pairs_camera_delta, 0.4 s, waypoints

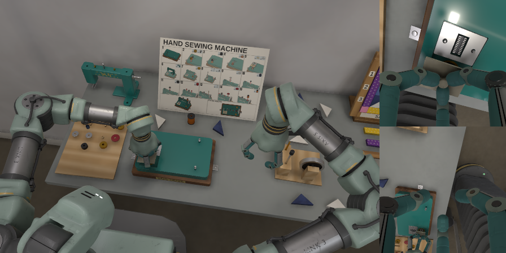R 204 82 863, -1 56 83, -48 72 -49, 41, tips 0 -29 147, 25 15 146, -25 15 146. L -155 111 1101, -1 56 83, 75 -54 38, 9, tips 0 14 133, 11 -7 133, -9 -5 132. Base. Camera 1047, 1 -56 -83

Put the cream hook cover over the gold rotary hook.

R: position x=+0 y=+0 z=+0 grip=+1 thumb thumb_x=+0 thumb_y=+1 thumb_z=-1 index index_x=+0 index_y=+0 index_z=+0 middle middle_x=+0 middle_y=+0 middle_z=+0 | L: position x=+11 y=+3 z=+2 rotation rx=+0.0 ry=+0.6 rz=+1.1 grip=-9 thumb thumb_x=+0 thumb_y=-5 thumb_z=-3 index index_x=-5 index_y=+5 index_z=-4 middle middle_x=+3 middle_y=+2 middle_z=-2 | base forward=+0 left=+0 turn_left=+0.0
